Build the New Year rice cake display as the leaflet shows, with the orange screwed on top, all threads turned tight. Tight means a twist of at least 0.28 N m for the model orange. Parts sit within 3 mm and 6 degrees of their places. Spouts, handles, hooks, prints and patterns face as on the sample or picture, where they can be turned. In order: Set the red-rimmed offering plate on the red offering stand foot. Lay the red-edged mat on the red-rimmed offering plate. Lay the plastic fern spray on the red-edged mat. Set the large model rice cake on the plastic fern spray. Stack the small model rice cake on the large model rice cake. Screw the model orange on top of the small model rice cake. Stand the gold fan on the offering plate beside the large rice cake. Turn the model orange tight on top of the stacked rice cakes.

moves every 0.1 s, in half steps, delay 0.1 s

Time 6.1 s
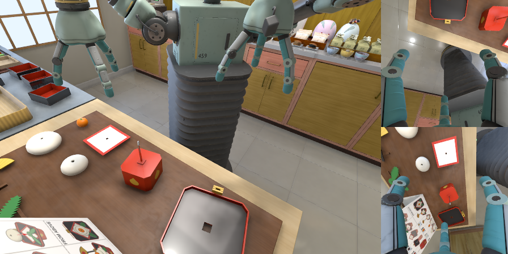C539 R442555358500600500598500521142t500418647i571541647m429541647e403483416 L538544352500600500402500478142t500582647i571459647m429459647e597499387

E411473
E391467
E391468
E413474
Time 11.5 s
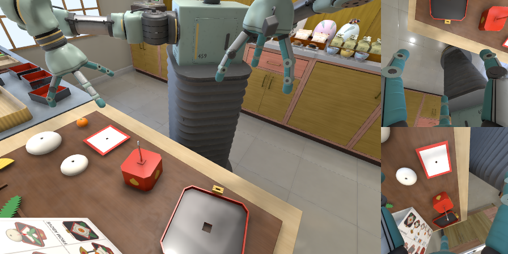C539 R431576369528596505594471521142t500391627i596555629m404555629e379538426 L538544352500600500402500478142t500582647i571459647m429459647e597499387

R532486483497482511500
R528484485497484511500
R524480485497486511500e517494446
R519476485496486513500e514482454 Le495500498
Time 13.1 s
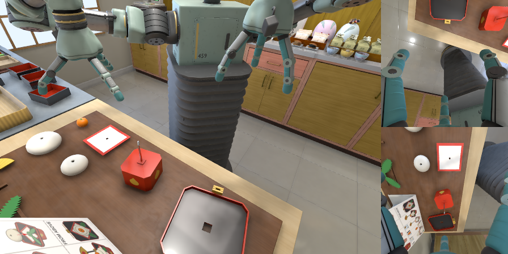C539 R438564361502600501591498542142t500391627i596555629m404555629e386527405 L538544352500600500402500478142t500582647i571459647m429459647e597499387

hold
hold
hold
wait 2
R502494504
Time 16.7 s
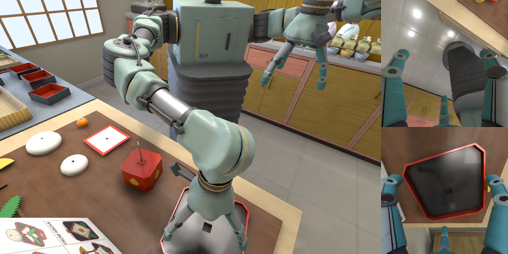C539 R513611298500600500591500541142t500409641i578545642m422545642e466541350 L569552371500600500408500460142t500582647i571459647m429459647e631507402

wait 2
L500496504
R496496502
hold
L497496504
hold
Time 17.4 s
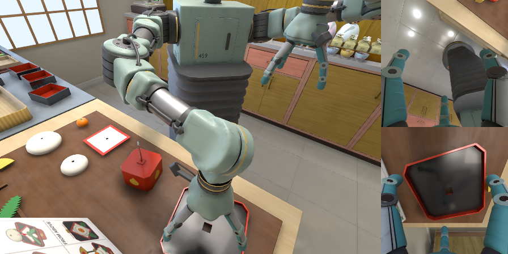C539 R513611298500600500591500541142t500409641i578545642m422545642e466541350 L569552371500600500408500460142t500582647i571459647m429459647e631507402

hold
R498514505
R497530506
R497546508499498498500
R498552505
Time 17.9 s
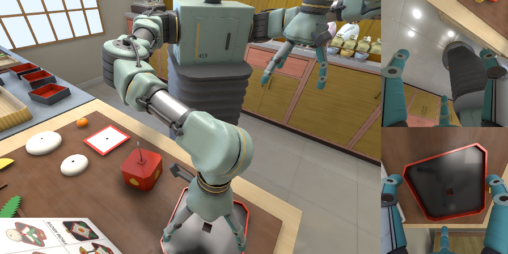C539 R513613298500600500591500541142t500409641i578545642m422545642e465542350 L569552371500600500408500460142t500582647i571459647m429459647e631507402

R500550504
R499544503500500500500
R499528503
hold
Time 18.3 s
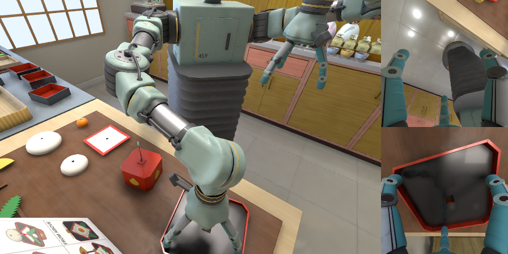C539 R513621299500600500591500542142t500409641i578545642m422545642e466547350 L569552371500600500408500460142t500582647i571459647m429459647e631507402

hold
hold
R499500503t500496498i504502497m496502497
R499502503i505502497
Rt500497498i505502497
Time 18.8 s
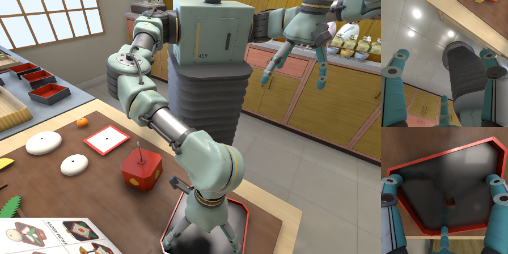C539 R512623299500600500591500542142t500408641i579546641m421546641e466549351 L569552371500600500408500460142t500582647i571459647m429459647e631507402

R500500504i502501499
hold
Ri501501499
R499500503t500498499
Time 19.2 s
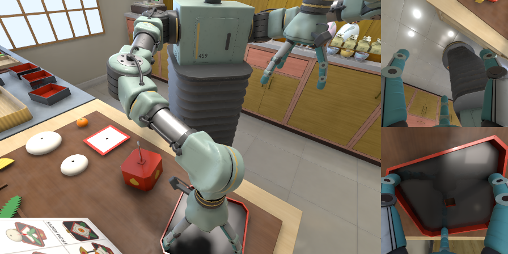C539 R513623299500600500591500542142t500406639i582547640m419547639e466549351 L569552371500600500408500460142t500582647i571459647m429459647e631507402

Ri501501498m498501499
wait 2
Rt500498499i502502499
Rt500489491i508505494m490506492
Rt500486488i511506492m487508490
Rt500487489i512507492
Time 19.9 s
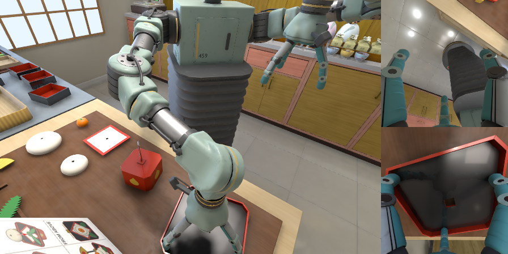C539 R513623299500600500591500542142t500406638i581547639m419546639e466549351 L569552371500600500408500460142t500582647i571459647m429459647e631507402

Rt500486490i511507492
Rt500484491i512507492
Rt500483490i513508490
Rt500482489m487509490
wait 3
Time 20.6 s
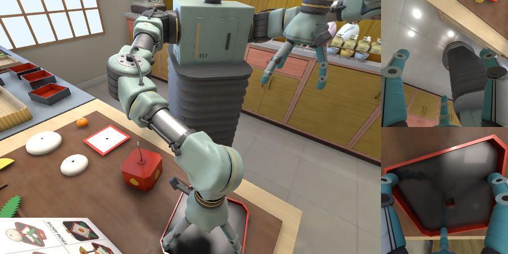C539 R513623299501600500591499542142t500404637i581545640m419545640e466549351 L569552371500600500408500460142t500582647i571459647m429459647e631507402

R496482502
R496462502
R497428504
R497398506498496501500
R490370515500480500500
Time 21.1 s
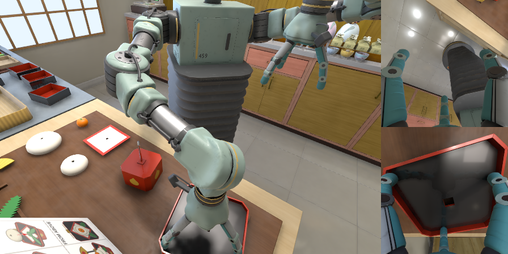C539 R512619299501600500591499542142t500404637i582544640m419544641e465546350 L569552371500600500408500460142t500582647i571459647m429459647e631507402

R483358523500462500500
R472368533501440502500
R464392539501426502500
R460420544501416502500
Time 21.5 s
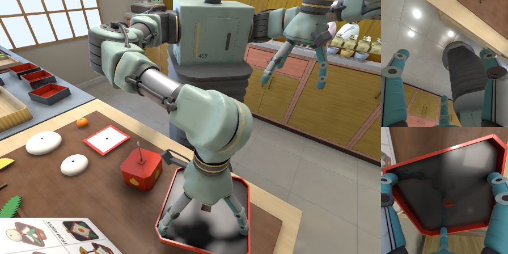C539 R510599301500600500582500557142t500404637i582544640m419544641e460532351 L569552371500600500408500460142t500582647i571459647m429459647e631506402

R458438545500414500500
R458454545500412500500
R458464545500412500500
R458472545500410500500
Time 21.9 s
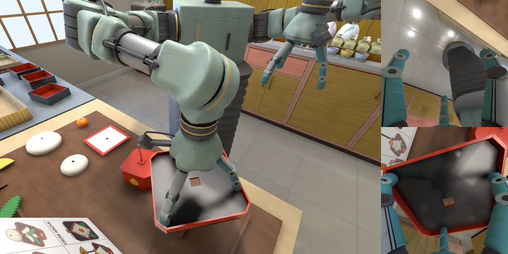C539 R504587308500600500547500588142t500404637i582544640m419544641e450524354 L569552371500600500408500460142t500582647i571459647m429459647e631507402

R460478544501410502500
R461482545501410502500
R461486545501410502500
R458490545500412500500
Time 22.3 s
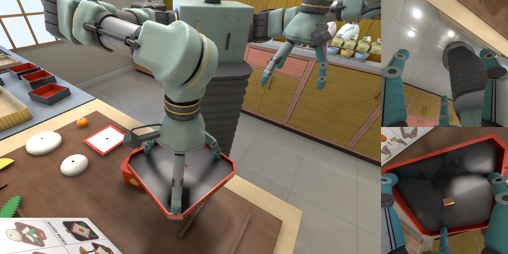C539 R497584314500600499499501600142t500404637i582544640m419544641e441520357 L569552371500600500408500460142t500582647i571459647m429459647e631507402

R458492545500412500500
R458494545502412499500
R461494545503410501500
R461496545501410502500
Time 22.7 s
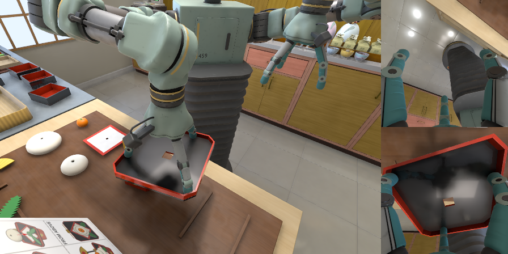C539 R490583321500600499451501587142t500404637i582544640m419544641e432517361 L569552371500600500408500460142t500582647i571459647m429459647e631507402

R461496545500410500500
R460496544500412500500 L502498504
R460498544500412500500 Le497508495
R460498544500412500500
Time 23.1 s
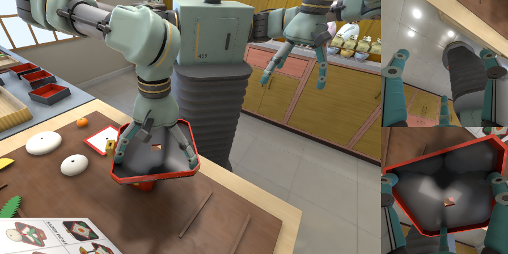C539 R484583328500600500415500553142t500404637i582544640m419544641e424516366 L569552371500600500408500460142t500582647i571459647m429459647e631507402

R460498544501410502500
R460498544501412502500e461494529
R462500545501412502500e464490530
R465502541500422500500
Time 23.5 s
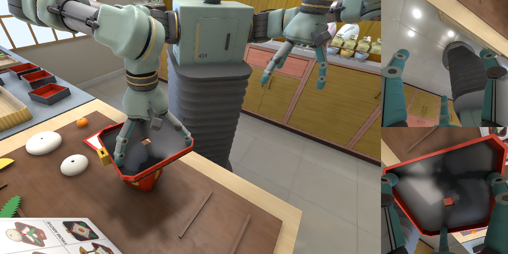C539 R477583335500600500400500505142t500404637i582544640m419544641e417516371 L569552371500600500408500460142t500582647i571459647m429459647e631507401

R471504535500432500500
R477506525500450500500
R485508519500464500500
hold
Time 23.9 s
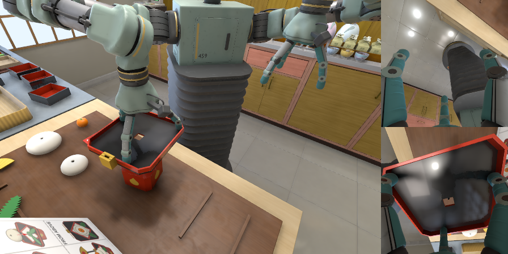C539 R472584340501600500406500466142t500404637i582544640m419544641e411515376 L569552371500600500408500460142t500582647i571459647m429459647e631507401

hold
hold
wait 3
R501496502498498501500
R504496503
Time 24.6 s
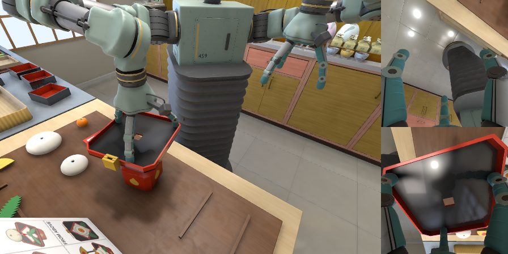C539 R471585341501600500409501458142t500404637i582544640m419544641e410516377 L569552371500600500408500460142t500582647i571459647m429459647e631507401

hold
R504496503500500500500
hold
hold
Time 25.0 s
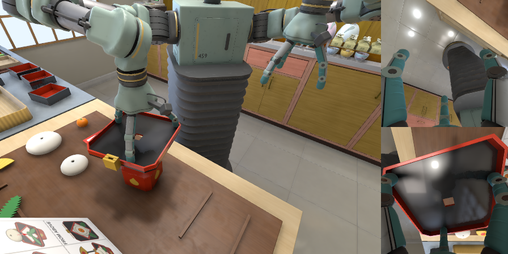C539 R471585341500600500410500457142t500404637i582544640m419544641e410516376 L569552371500600500408500460142t500582647i571459647m429459647e631507401

hold
R501506502499500503500
R501520502498500505500
R501538502
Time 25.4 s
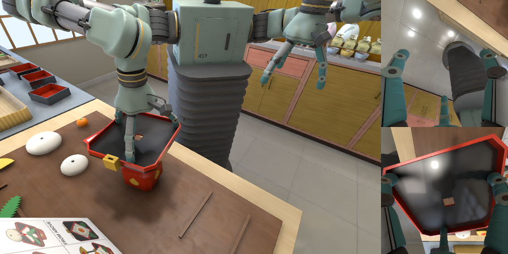C539 R471586341500600500410500457142t500404637i582544640m419544641e410516376 L569552371500600500408500460142t500582647i571459647m429459647e631507401

R501552502
R499566503
R499576503
R499576503
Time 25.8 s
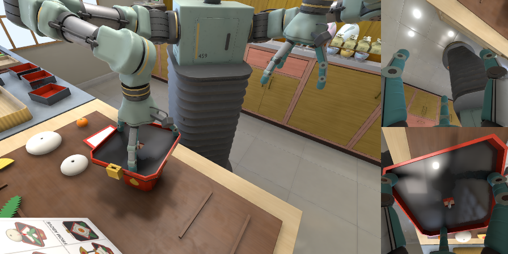C539 R471595341498600500410498457142t500404637i582544640m419544641e411519374 L569552371500600500408500460142t500582647i571459647m429459647e631507401

R501570502
R501552502
R501534502
R501520502
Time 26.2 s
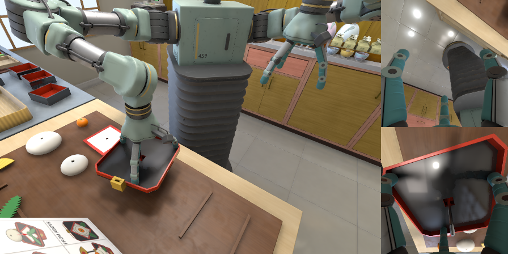C539 R471606341498600500410498457142t500404637i582544640m419544641e412525372 L569552371500600500408500460142t500582647i571459647m429459647e631507401

R501512502
R502506504
hold
hold
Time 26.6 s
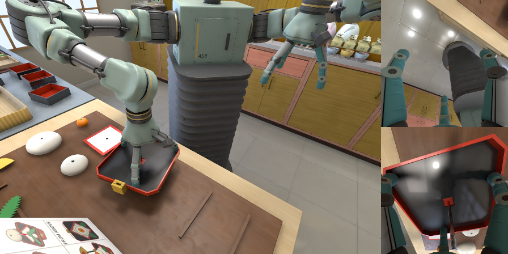C539 R471609341498600499410498457142t500404637i582544640m419544641e412527372 L569552371500600500408500460142t500582647i571459647m429459647e631507401

hold
R501494502t500505504i495500503m505500502
R501492502
R501490502t500506504
R501488502t500503502i498500501m501500501
R501490502t500514506i481490507m518490507
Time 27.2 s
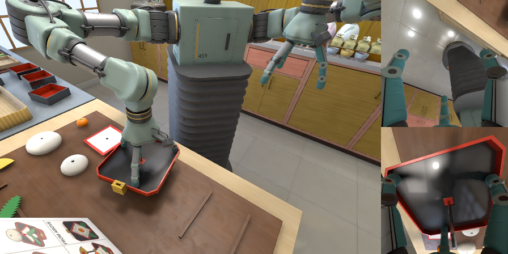C539 R471608341498600499410498457142t500407640i578545642m423545642e412527372 L569552371500600500408500460142t500582647i571459647m429459647e631507401

R501488502t500527508i464479509m536479509
Rt500531508i459476507m541476507
R500496504t500491497i515508494m486508494
Rt500477493i531518490m470517490
